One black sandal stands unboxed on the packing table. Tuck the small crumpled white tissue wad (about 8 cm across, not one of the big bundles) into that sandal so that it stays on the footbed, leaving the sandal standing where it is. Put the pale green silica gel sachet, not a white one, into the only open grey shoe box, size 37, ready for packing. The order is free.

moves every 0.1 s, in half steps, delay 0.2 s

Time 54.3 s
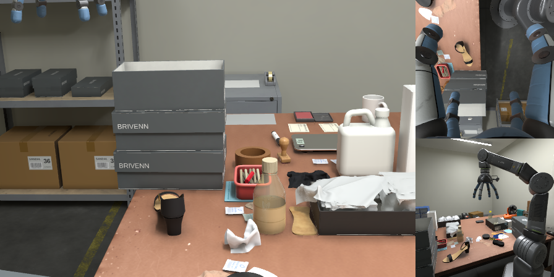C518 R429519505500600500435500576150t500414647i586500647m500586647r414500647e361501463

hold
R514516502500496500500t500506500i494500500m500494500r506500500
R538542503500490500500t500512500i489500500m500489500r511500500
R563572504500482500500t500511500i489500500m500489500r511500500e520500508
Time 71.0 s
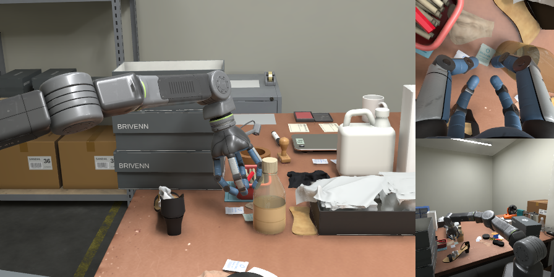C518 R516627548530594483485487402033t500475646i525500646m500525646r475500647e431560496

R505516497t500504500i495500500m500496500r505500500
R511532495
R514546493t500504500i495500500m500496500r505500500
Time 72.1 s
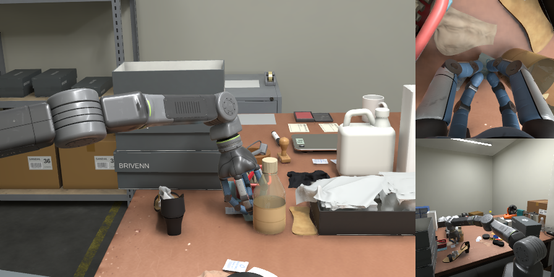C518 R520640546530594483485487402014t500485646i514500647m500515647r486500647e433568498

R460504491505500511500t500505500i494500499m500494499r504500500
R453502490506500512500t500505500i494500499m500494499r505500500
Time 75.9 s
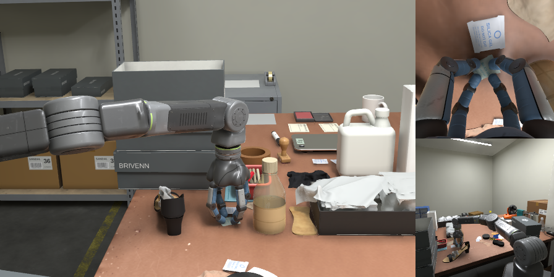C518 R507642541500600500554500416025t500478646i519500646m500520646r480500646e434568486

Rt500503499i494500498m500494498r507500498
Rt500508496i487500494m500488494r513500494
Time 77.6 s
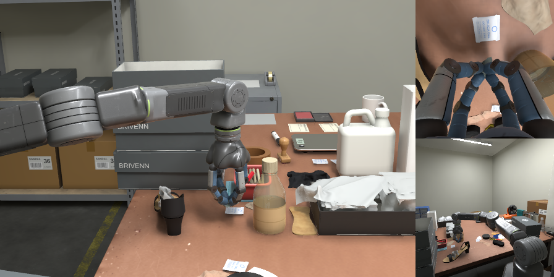C518 R507631541500600500554500416010t500486644i509498643m501512644r489499644e433563486

Ri495502497m499492496r508500496
Rt500504498m499491496
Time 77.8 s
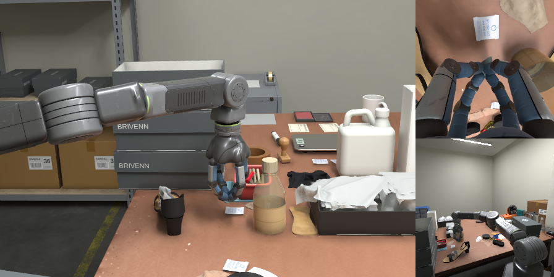C518 R507628541500600500554500416009t500487644i509498643m501512644r489500644e433563486

Rt500503498i496502498m499492497r506500497
Rt500502499i497502499m499494498r504500498
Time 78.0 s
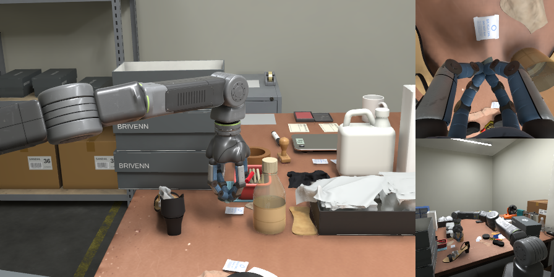C518 R507628541500600500554500416008t500487644i509498643m501512644r490500644e433563487

Ri498502500
Rt500501500i499502500m499496498r503501499
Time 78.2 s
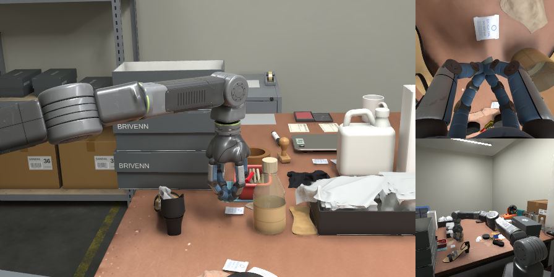C518 R507628541500600500554500416008t500488644i508498643m501512644r490500644e433563487

Rr502501499
Rt500500501i501501501m499498500r501501500
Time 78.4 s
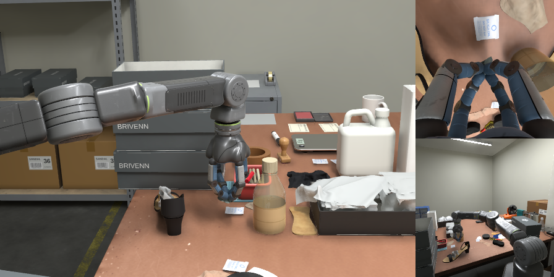C518 R507628541500600500554500416008t500487644i509499643m501512645r490499644e433563487

Rt500499501i502501501m499499500r500501500
Ri502501501
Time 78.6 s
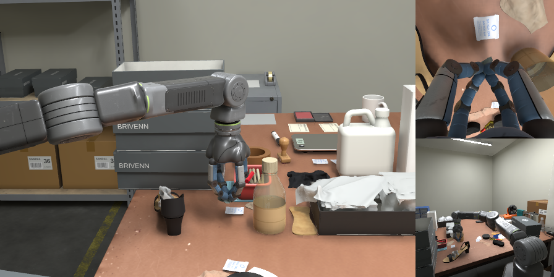C518 R507628541500600500554500416009t500487645i509499643m501512645r490500644e433563487

Ri501501501
Ri501501501m500499500r500500501
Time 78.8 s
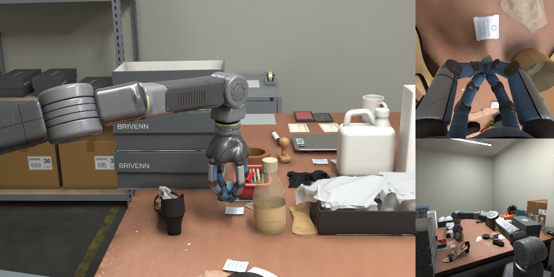C518 R507628541500600500554500416011t500486646i510499644m500513646r489500645e433563487

Ri501501501r499500501
Ri501501501
hold
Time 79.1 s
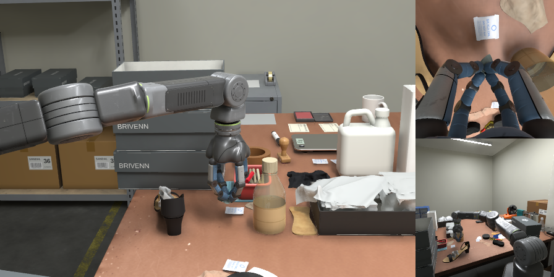C518 R507628541500600500554500416011t500486646i511499645m500513646r489500645e433563487

hold
Rm499500500
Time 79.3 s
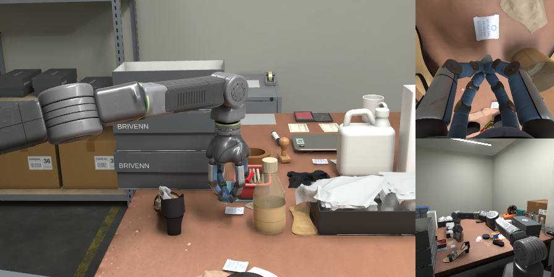C518 R507628541500600500554500416011t500486646i511500645m500513646r488500646e433563487

R495488507502504499500i501500500
R488460524504512495500t500499500
R479430542509520491500e487450488
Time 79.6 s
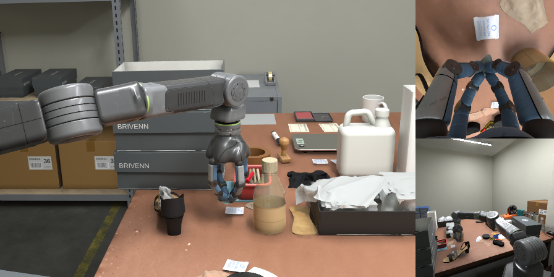C518 R507628541500600500554500416011t500486646i512500646m500513646r488500646e433563487

R473404557512528489500e480434488
R466390565514532488500
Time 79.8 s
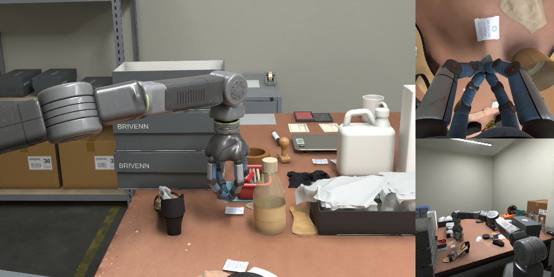C518 R506626542501600501552500415011t500486646i512500646m500513646r488500646e433562486

R463384568516536487500
R462380571516536487500
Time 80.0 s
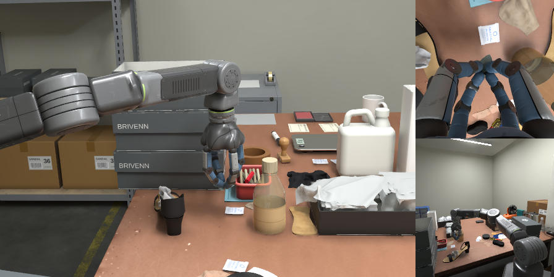C518 R505621545503600503548501412012t500485646i513500646m500513646r488500646e431557485

R462380571518536486500
R462380571518536486500e469436514
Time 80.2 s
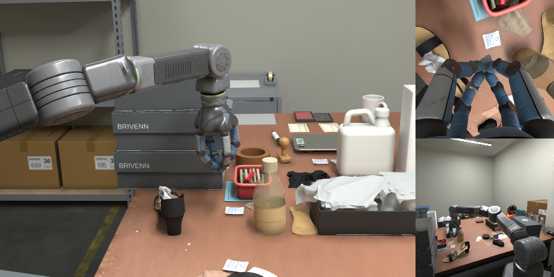C518 R501610552508599507537504407012t500485646i513500646m500513646r488500646e429551485

R462380571515536486500e465436520
R462380571515536486500e464440530
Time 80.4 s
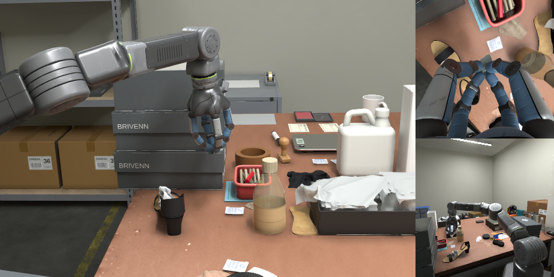C518 R498600558513599511528507404012t500485646i513500646m500513646r488500646e427546485

R463380573515536486500e464446534
R463380573518536486500e463450541
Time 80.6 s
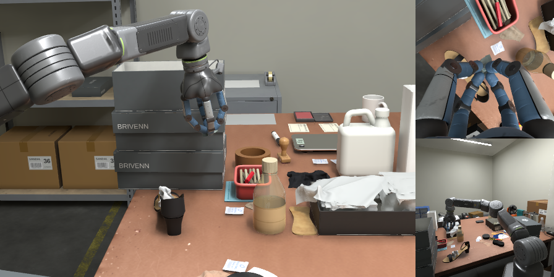C518 R495590563518597514518511402012t500485646i513500646m500513646r488500646e424541486

R463382573518536486500
R460386576518536486500
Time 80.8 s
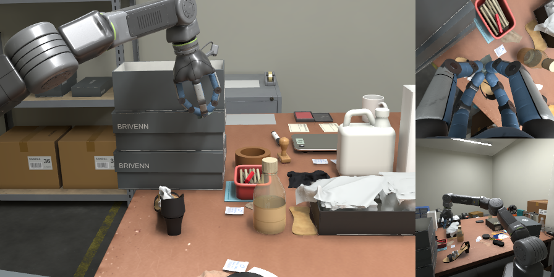C518 R492580569523596516509514401012t500485646i513500646m500513646r488500646e422536489

R456394585515536486500
R451408592517536485500
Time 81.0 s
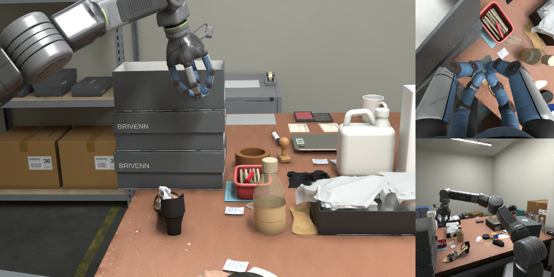C518 R490573574527595517502518402012t500485646i513500646m500513646r488500646e419532492

R446428601521536485500
R445450609525536483500e460478558
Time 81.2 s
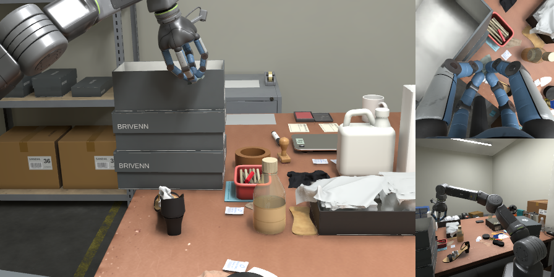C518 R486562582534592519490523403012t500485646i513500646m500513646r488500646e415530497

R445478613527536482500
R451512610523532484500
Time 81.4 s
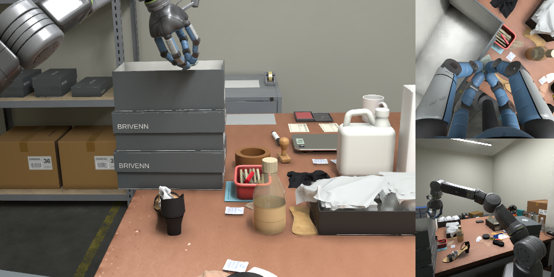C518 R482555589540590520482529406012t500485646i513500646m500513646r488500646e412528503

R464556597515524490500
R483592576504516498500
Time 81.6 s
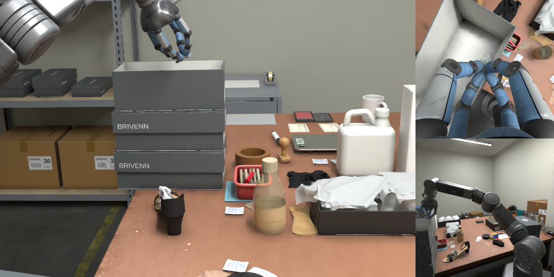C518 R478552599546586522474537411012t500485646i513500646m500513646r488500646e409526508

R501618551496508505500
R513622529491504509500
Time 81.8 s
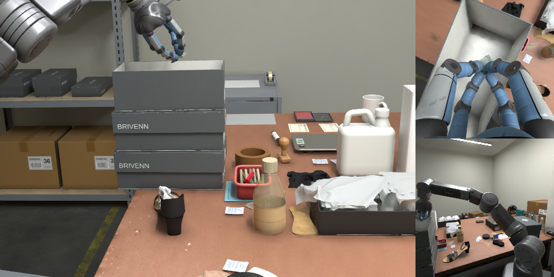C518 R475555607551583522468543415012t500485646i513500646m500513646r488500646e408527512

R516612514489500510500
R515594508491500509500e525550519
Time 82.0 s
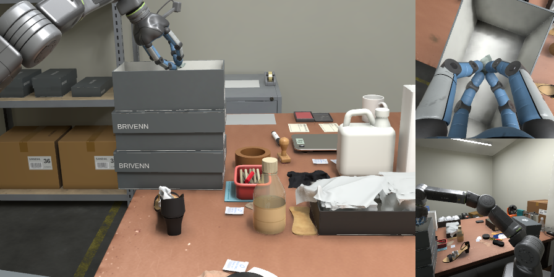C518 R474561611551583521466542416012t500485646i513500646m500513646r488500646e409531516

R512572505494500505500e524544512
R508550503496500505500e520534508
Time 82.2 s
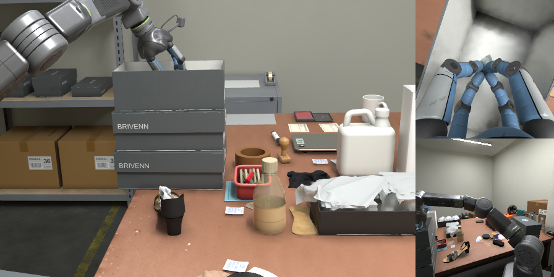C518 R475573614549585517463538415012t500485646i513500646m500513646r488500646e411535519

hold
hold
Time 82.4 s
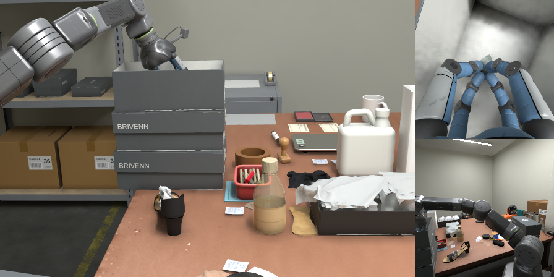C518 R476580614547587516463536414012t500485646i513500646m500513646r488500646e413539520

hold
hold
